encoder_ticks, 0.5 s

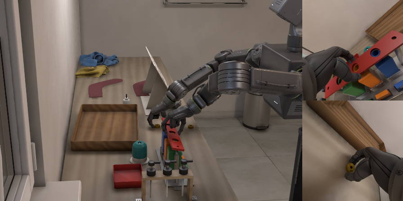R joints 37 71 -62 100 40 -43 51, 507 -383 15, 0 0 -100, 100 -9 0, 33, tips 13 15 105, 20 61 105, 5 62 105, -8 34 56, -18 33 50. L joints 104 16 -120 116 41 -75 116, 505 0 156, 21 0 -98, -98 0 -21, 39, tips 12 -12 105, 20 -63 106, 5 -63 105, -9 -35 47, -18 -35 43. Torso joints 711. Base. Camera 776 1469 835, -12 -93 -35, -99 12 2
2469,2854,1342,3189,2502,1560,2628,33,13,15,105,20,61,105,5,62,105,-8,34,56,-18,33,50,3236,2228,681,3364,2511,1192,3372,39,12,-12,105,20,-63,106,5,-63,105,-9,-35,47,-18,-35,43,711,0,0,2048

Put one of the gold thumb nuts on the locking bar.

2468,2853,1342,3187,2501,1564,2630,17,13,24,105,20,54,105,5,52,105,-8,34,56,-18,33,50,3241,2243,710,3288,2681,1282,3238,24,14,-35,100,19,-52,104,4,-52,102,-9,-36,47,-18,-35,42,711,0,0,2048
